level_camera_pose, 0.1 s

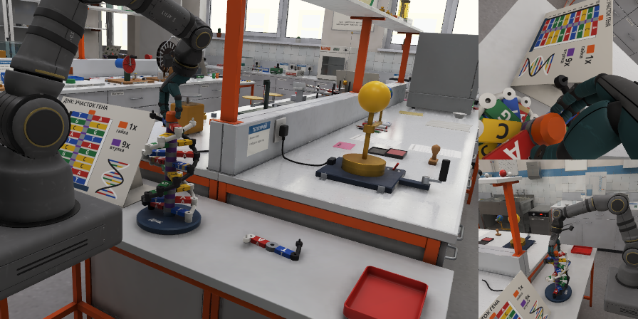R -159 188 1048, 13 98 -14, -66 19 73, 39, tips 13 13 105, 17 65 105, 4 65 105. Base. Camera 487, 2 27 96, 100 -7 0
R460547512513598486434519573039t500500500i500500500m500500500 B500500500

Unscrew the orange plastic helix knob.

R460547512501598482495518598039
